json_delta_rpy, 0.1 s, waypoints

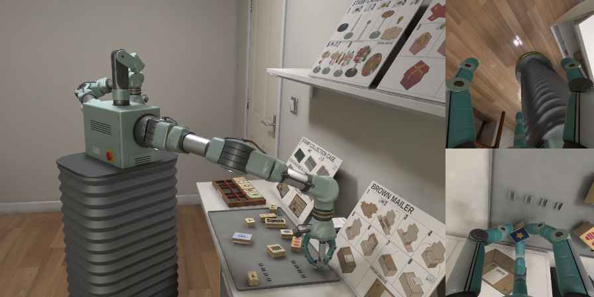R 228 -768 856, 0 0 -100, 79 62 0, 27, tips 0 -21 147, 19 11 146, -18 12 147. L 303 329 1114, 0 0 -100, 76 -65 0, 142, tips 0 82 147, 71 -41 147, -71 -41 147. Base. Camera -797 -1339 1507, 69 68 -25, 70 -71 2

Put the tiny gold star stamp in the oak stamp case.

{"right": {"position": {"x": 5.6, "y": 10.1, "z": 34.1}, "rotation": {"roll": 0.4, "pitch": 0.1, "yaw": 0.4}, "grip": 0.09, "thumb": {"thumb_x": 0.0, "thumb_y": 5.3, "thumb_z": -1.8}, "index": {"index_x": -5.4, "index_y": -3.3, "index_z": -2.2}, "middle": {"middle_x": 7.7, "middle_y": -5.7, "middle_z": -3.1}}, "left": {"position": {"x": 0.1, "y": 0.7, "z": -0.2}, "rotation": {"roll": 0.2, "pitch": 0.2, "yaw": -0.6}}, "base": {"forward": 0.2, "left": -0.2, "turn_left": 0.0}}
